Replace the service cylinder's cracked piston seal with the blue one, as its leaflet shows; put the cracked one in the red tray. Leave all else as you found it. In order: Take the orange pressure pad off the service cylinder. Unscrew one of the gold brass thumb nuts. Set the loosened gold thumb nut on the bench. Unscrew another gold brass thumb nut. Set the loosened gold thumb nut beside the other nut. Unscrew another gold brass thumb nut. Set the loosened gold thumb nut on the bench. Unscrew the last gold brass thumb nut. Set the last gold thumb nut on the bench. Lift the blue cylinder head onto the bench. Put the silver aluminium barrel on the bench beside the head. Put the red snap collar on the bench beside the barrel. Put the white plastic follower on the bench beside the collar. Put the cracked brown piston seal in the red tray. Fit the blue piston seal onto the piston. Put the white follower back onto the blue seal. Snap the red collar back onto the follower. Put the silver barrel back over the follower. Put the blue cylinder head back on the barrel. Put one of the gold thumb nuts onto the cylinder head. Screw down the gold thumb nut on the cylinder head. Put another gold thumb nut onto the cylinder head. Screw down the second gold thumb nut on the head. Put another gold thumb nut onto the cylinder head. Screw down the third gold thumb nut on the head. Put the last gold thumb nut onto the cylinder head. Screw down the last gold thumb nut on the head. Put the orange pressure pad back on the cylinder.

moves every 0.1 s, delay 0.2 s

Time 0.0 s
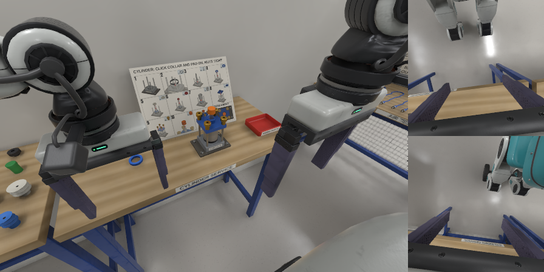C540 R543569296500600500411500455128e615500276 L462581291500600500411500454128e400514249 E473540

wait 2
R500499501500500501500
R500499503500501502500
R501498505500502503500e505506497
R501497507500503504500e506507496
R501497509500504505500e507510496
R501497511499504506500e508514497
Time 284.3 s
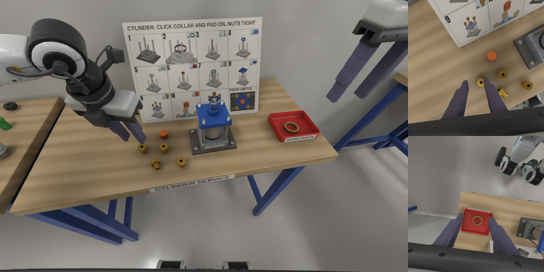C551 R580561325500600500402500481062e620510263 L450594320502598518599500488037e381530275 E500550

L501502498495472499500
L502502499496473499500
L502502499497473499500e506497505
L502502499498474498500
L502502499498474498500
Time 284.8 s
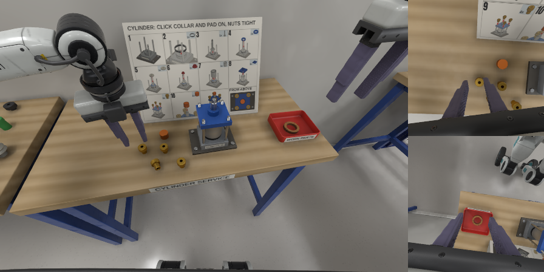C551 R580561325500600500402500481062e620510263 L451595319497600506592500539037e386530280 E500550

L501502499498475498500
L502502499498476499500
L502502499499477499500
L502503499499478499500
L501503500500479499500
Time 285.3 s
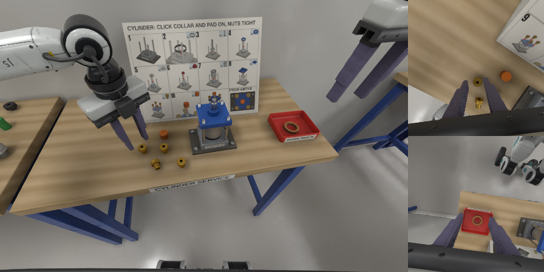C551 R580561325500600500402500481062e620510263 L452596319498600501563500578037e388530281 E500550

L502502500500480499500
L502502500500482499500
L501502500500483499500
L501503500500485500500
L501502500500487500500e502496501
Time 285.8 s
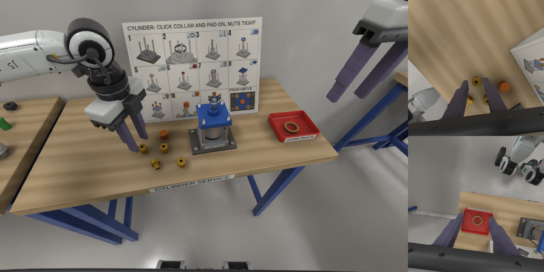C551 R580561325500600500402500481062e620510263 L453597318500600500528500596037e388531281 E500550

L501502500500488500500
L500501500500492500500
L500501500500496500500
L500500500500499500500
hold
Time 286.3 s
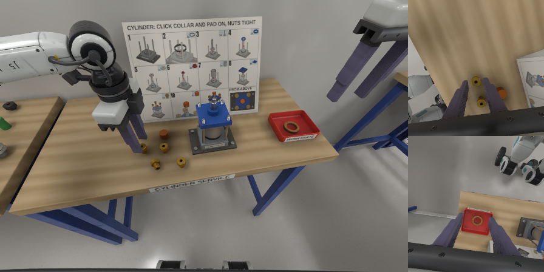C551 R580561325500600500402500481062e620510263 L453598318500600500505500600037e388530281 E500550

hold
L500504500
L500509500
L500514499
L500515499
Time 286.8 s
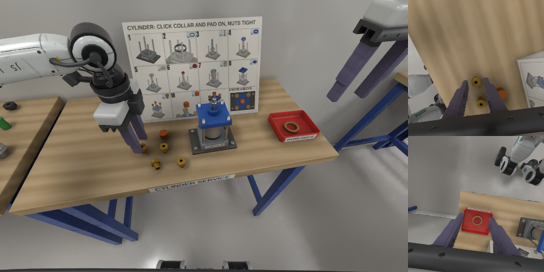C551 R580561325500600500402500481062e620510263 L453599318500600500504500600037e388530281 E500550

L499512500
L500507501
L500503501
L500501500
hold
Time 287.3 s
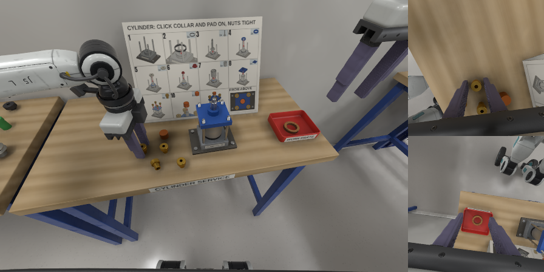C551 R580561325500600500402500481062e620510263 L453605318500600500504500600037e388533281 E500550

L500500500500500500463
hold
hold
hold
hold
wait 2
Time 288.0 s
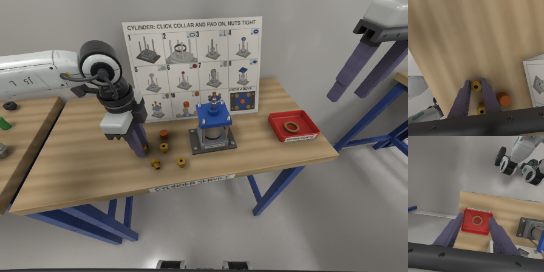C551 R580561325500600500402500481062e620510263 L453605318500600500504500600024e388533281 E500550

hold
L500496500
L500491500
L500482500
L501475500
L504469500
L508465501499499500500
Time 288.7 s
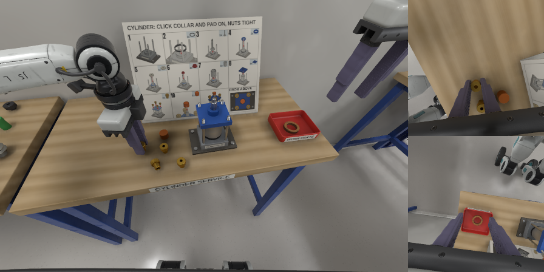C551 R580561325500600500402500481062e620510263 L453601318500600500504500600023e388532281 E500550

L515465502
L520467502500498500500
L525470502
L528472503500498500500
L530475503500497500500
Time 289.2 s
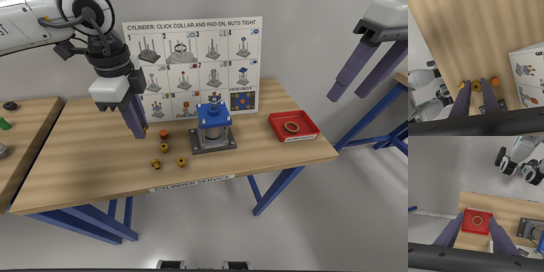C551 R580561325500600500402500481062e620510263 L459583319500600500503500600023e393524284 E500550

L532477503500497500500e528482511
L533479503500497500500e529475507
L534481503500497500500e531476506
L535483504501497500500e532483506
L536485504501497499500e533483504
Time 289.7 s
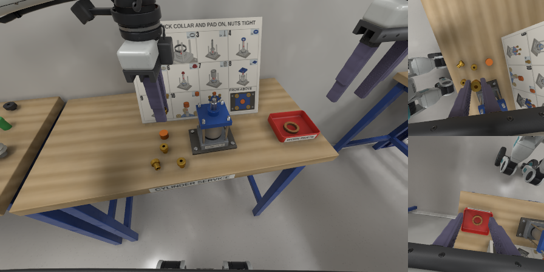C551 R580561325500600500402500481062e620510263 L476570320500600499498501600023e408514290 E500550

L537488504500497499500e535482502
L538490504500497500500e537486502
L538494504501497500500
L538499503501498499500
L536506503500498499500
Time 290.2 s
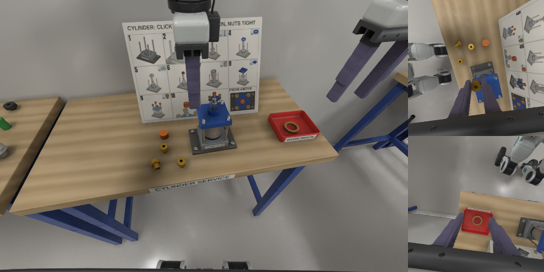C551 R580561325500600500402500481062e620510263 L495562323499600499492501600023e428505293 E500550

L533514503500497500500
L523522503501497500500
L513526502501498499500
L505522501500498499500
L501516499500498500500
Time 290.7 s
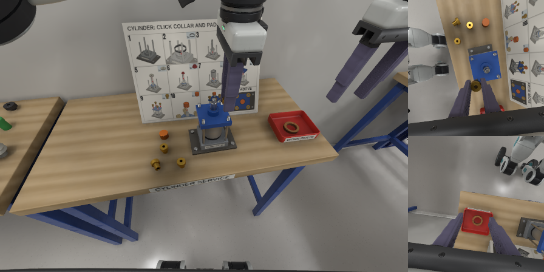C551 R580561325500600500402500481062e619510263 L513568324499600499487500599023e445507294 E500550

L500510499
L499506500500499500500
hold
hold
L500502500500524500500
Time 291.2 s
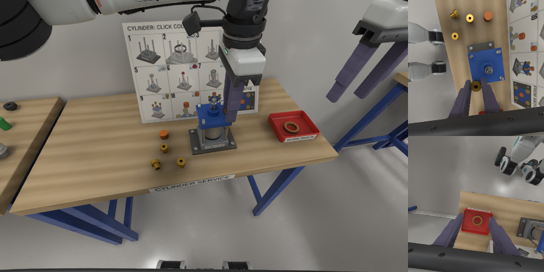C551 R580561325500600500402500481062e620510263 L515575324500600500484500599023e446511296 E500550

L500502500500549500500
L500502500499559500500
L499502500500561500500
L499502500500561499500
L499502500499560500500
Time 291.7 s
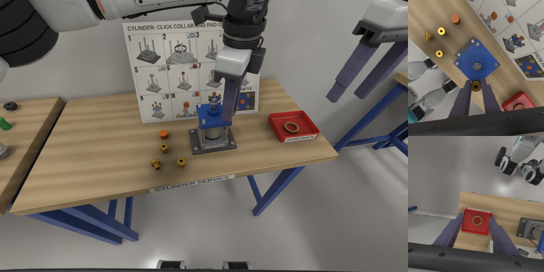C551 R580561325500600500402500481062e620510263 L515575325500600500550500587023e446513296 E500550

L499502500499560500500
L499502500500561500500
L499502500500560500500
L499502500499560500500
L499502500500561500500
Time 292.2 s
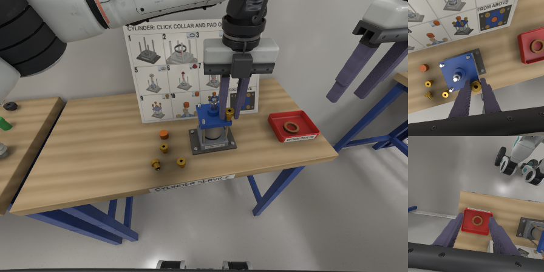C551 R580561325500600500402500481062e620510263 L515575325500600500600500492023e445516297 E500550

L499502500500561500500
L499502500499560500500
L499502500500560500500
L499502500500560500500
L499502500500560500500
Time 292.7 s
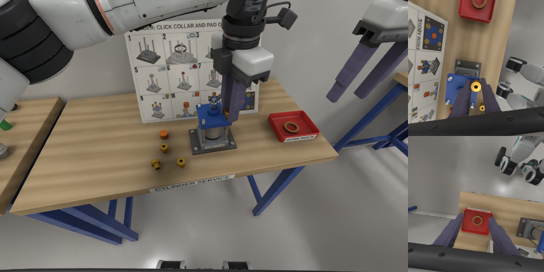C551 R580561325500600500402500481062e620510263 L515575325500600500537500407023e445519298 E500550

L499502500500561500500
L499502500500561500500
L499502500500560500500
L499502500500560500500
L499502500500560500500
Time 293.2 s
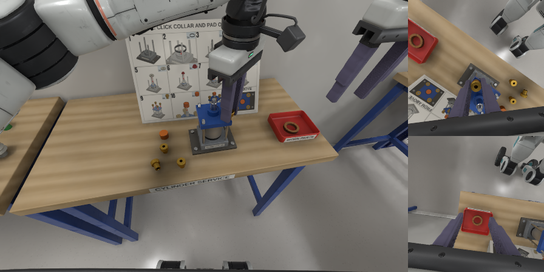C551 R580561325500600500402500481062e620510263 L515576324500600500432500427023e445522299 E500550

L499502500500561500500
L499502500500561500500
L499502500500560500500
L499502500500560500500
L499502500500556500510
